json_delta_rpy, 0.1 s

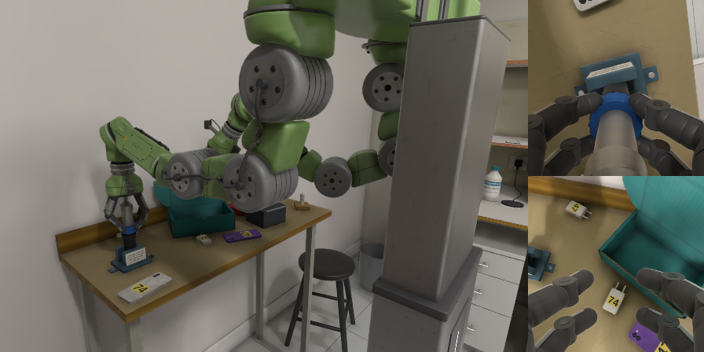R 553 -14 242, 56 15 -82, 26 -97 0, 34, tips 18 -25 147, 18 25 146, -18 25 146, -18 -25 146. L 606 227 120, 0 0 -100, 28 96 0, 19, tips 20 17 145, 18 -18 145, -18 -18 145, -18 17 145. Base. Camera -245 622 492, 64 -73 -25, -75 -66 2

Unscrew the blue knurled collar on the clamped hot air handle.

{"right": {"grip": 0.28}, "left": {"position": {"x": -0.6, "y": -0.6, "z": 0.2}, "rotation": {"roll": 0.0, "pitch": 0.4, "yaw": 11.4}, "grip": 0.03}}
